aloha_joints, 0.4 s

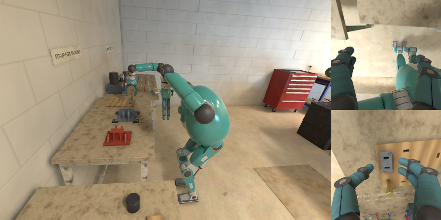R joints 141 70 -106 80 115 -86 35, 585 -270 121, 6 -1 -100, 100 -1 6, 52, tips 0 -35 145, 12 34 147, -12 34 147. L joints 131 100 -60 119 -51 115 -31, 335 307 224, 0 0 -100, 0 -100 0, 126, tips 0 75 145, 12 -74 147, -12 -74 147. Torso joints 392. Base. Camera 436 1115 619, -12 -90 -43, -99 10 5
[2.290, 1.749, -1.048, 2.071, -0.890, 2.011, -0.537, 1.00, 0.000, 0.075, 0.145, 0.012, -0.074, 0.147, -0.012, -0.074, 0.147, 2.454, 1.228, -1.846, 1.404, 2.006, -1.507, 0.614, 0.41, 0.000, -0.035, 0.145, 0.012, 0.034, 0.147, -0.012, 0.034, 0.147, 0.392, 0.000, 0.000, 0.000]

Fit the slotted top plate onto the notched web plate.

[2.290, 1.749, -1.048, 2.071, -0.890, 2.011, -0.538, 1.00, 0.000, 0.075, 0.145, 0.012, -0.074, 0.147, -0.012, -0.074, 0.147, 2.397, 1.275, -1.882, 1.398, 1.986, -1.441, 0.525, 0.41, 0.000, -0.035, 0.145, 0.012, 0.034, 0.147, -0.012, 0.034, 0.147, 0.392, 0.000, 0.000, 0.000]
